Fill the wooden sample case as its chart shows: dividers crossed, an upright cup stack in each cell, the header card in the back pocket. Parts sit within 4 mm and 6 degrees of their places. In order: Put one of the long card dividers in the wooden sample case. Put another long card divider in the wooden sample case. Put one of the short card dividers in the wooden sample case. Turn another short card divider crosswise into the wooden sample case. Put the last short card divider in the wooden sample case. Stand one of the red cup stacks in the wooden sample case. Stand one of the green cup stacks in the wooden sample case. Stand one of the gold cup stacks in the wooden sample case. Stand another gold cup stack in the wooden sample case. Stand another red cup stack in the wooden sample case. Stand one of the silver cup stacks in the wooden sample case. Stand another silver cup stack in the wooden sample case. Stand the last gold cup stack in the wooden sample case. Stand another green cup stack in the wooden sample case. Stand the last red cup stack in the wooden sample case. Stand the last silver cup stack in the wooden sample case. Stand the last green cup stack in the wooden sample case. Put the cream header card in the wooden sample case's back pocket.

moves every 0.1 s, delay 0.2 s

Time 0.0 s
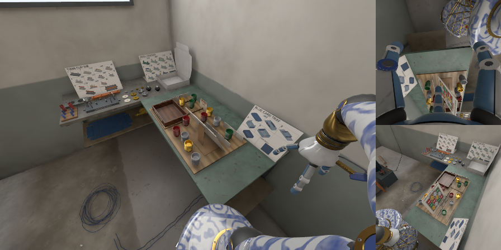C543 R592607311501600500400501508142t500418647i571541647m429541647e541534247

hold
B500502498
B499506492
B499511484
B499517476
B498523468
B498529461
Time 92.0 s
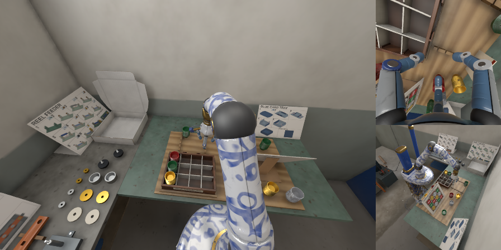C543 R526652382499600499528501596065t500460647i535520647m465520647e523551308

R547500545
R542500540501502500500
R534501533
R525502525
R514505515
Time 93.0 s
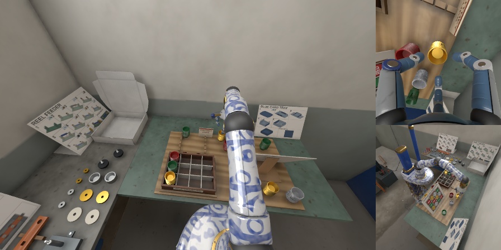C543 R557655411500600500531500595065t500460647i535520647m465520647e540577332

hold
R499503499
R499506498
R499513498
R499519498
R500522498
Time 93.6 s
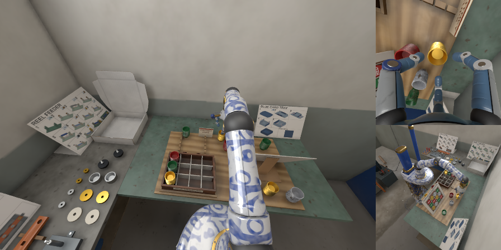C543 R556656410500600500531500595065t500460647i535520647m465520647e539576332

R500520499
R500514500
R500509500t500503500i498499500m502499500
R500504500t500508500i493496500m507496500
R500502500t500506500i496497500m504497500
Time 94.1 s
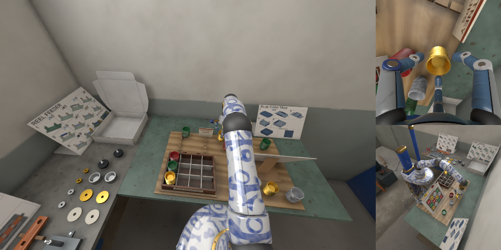C543 R556665410500600500531500595065t500460647i535520647m465520647e539579334

Rt500505499i493496499m507496499
Rt500502500i498499500m501499500
Rt500504500i496498500m504498500
Rt500499500i499500500m501500500
R500499500t500506498i491495497m509495497
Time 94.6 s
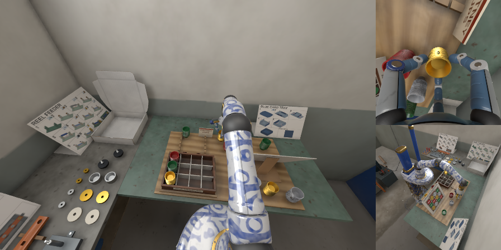C543 R556667410500600500531500595050t500467646i528516646m471517646e539579334

R500494500t500513495i483490493m517490493
R500487500t500517494i479488491m522487491
R499476499m521488491
R497468497e494488493
R492466493e490483490
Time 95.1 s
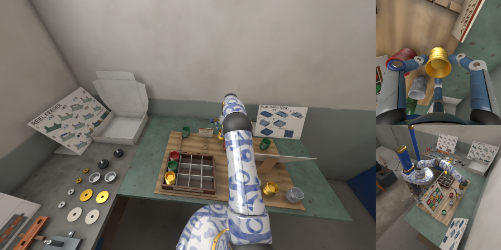C543 R556662410500600500531500595045t500469646i526515646m473515646e539577333

R483471487e488477486
R474482480
R464491473
R455497466
R449499461
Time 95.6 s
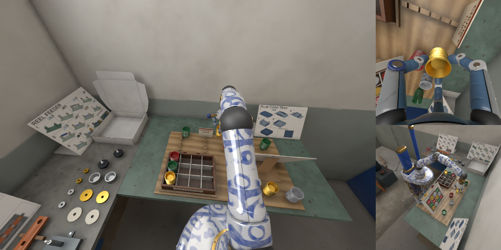C543 R545650402500600500531500595045t500469646i526515646m473515646e531565324

R447499459
R446499459
R445500458499501501500
R446500459
R450500462
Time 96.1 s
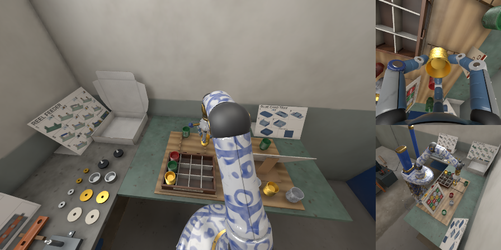C543 R518650381500600501532499595045t500469646i526515646m473515646e520551307

R456500466
R464500473
R473501480
R484505488
R492508494
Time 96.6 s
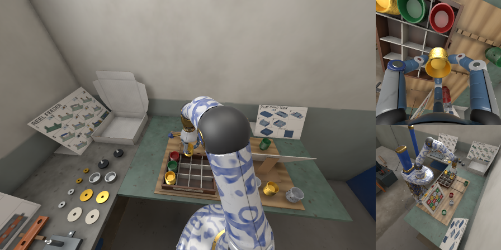C543 R498650365499600501532500595045t500469646i526515646m473515646e515546297

R497506498
hold
hold
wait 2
R500502500
R500505500
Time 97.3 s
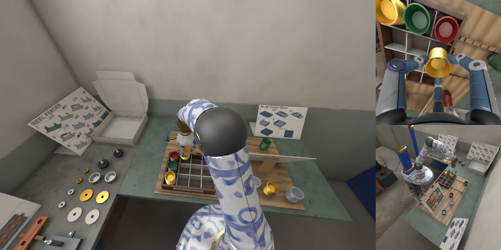C543 R494652363499600500532500595045t500469646i526515646m473515646e513546296

R500509499
R500513499501500500500
R500518500
R500521500
R500519500
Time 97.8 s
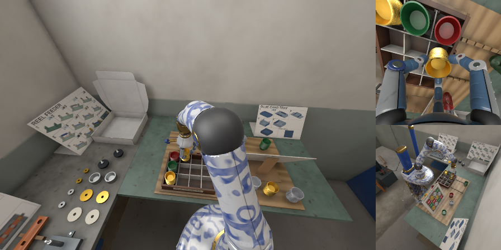C543 R494657363499600500532500595045t500469646i526515646m473515646e512547297

R500515500m519488491
R500510500
R500506500t500512496i484492494m515491494
Rt500504499i495497499m505497499
R500502499t500499500i501500500m500501500
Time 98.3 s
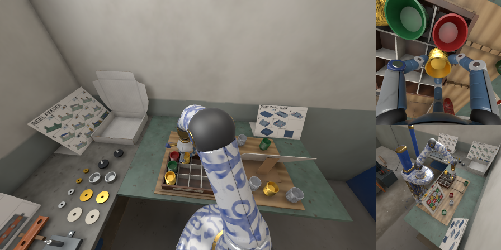C543 R494665363499600500532500595045t500469646i526515646m473515646e510550301

Rt500499500i501500500m499501500
Rt500498500i501501500m499501500
Rt500498500i501501500m499501500
Rt500497500i502501500m498501500
Rt500498500
Ri502501500m498501500
R501498500t500499500i502501500
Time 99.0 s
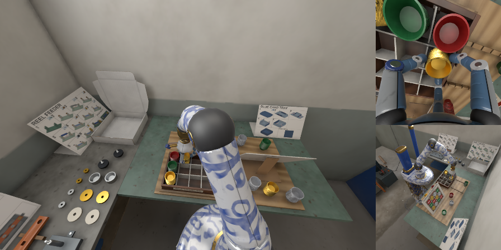C543 R494666363499600501532500595054t500465646i530517646m470518646e510550302

R501493500t500498500i502501500m498501500
R501487500i501501500
R502477501i501501500
R506469503t500497500i503502500m497502500
R516473506i503502500
R527482510
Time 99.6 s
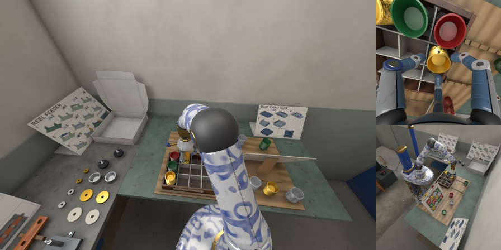C543 R495659363499600501532500595059t500463646i532518646m468519646e513547298

R541491516
R552497520e513504512
R561500523
R565500525
R568500526500500499500
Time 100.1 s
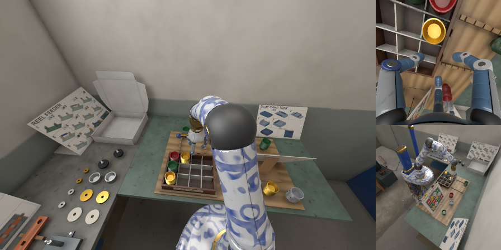C543 R511652369499600501532500595064t500460646i535520646m465520646e519546300

R567500526
R563500525
R558500522
R547500517
R535501513
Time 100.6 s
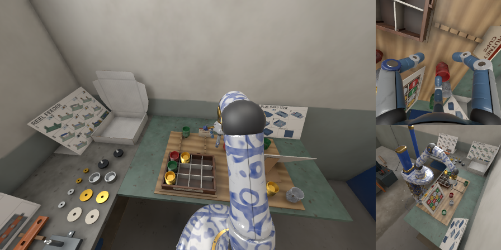C543 R545652382499600500532500595064t500460646i535520646m465520646e530552311

R521505508
R511508504
R504506502
hold
hold
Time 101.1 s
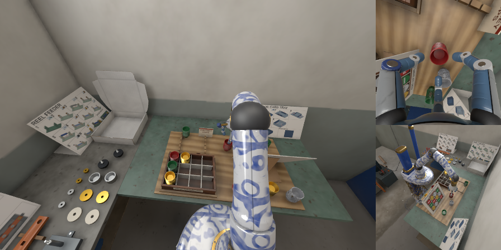C543 R562654389500600500532500595064t500460646i535520646m465520646e538558318

hold
hold
R500503500
R500507500
R500513501
R499519501
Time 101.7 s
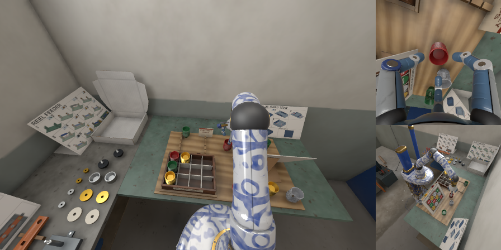C543 R562655389500600500532500595064t500460646i535520646m465520646e538558319

R500522501
R500522500
R500516499
R500509499t500502500i498499500m502499500
R500503500t500507500i493496500m507496500
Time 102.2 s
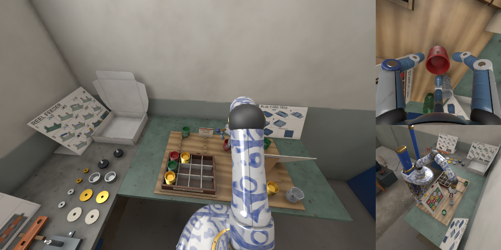C543 R562665389500600500532500595064t500460646i535520646m465520646e538562322

R500502500t500505500i496498500m504497500
Rt500504500i493496499m506496499
Rt500501500i499499500m501499500
Rt500504500i496498500m503498500
Rm503498501
R500499500t500499500i496498500
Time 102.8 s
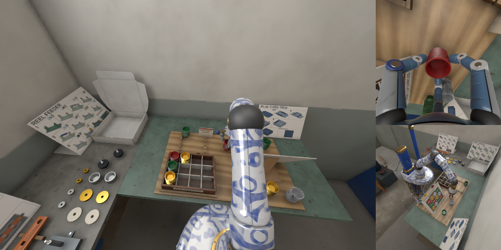C543 R562667389500600500532500595051t500466646i529516646m471517646e538563323

R500494500t500505499i493496498m507496498
R500488500t500512496i485491494m515491493
R500476500t500518494i479488490m522488490
R499465499
R495458496m520489491
R488457493
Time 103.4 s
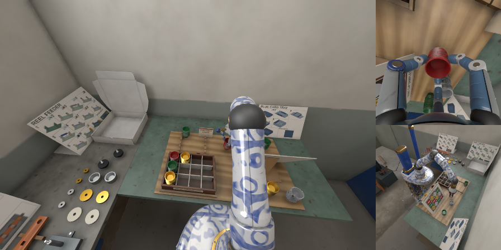C543 R562660389500600500532500595045t500469646i526515646m474515646e538559319

R479465487
R469476481
R458488474
R450496469
R445499466e480483470
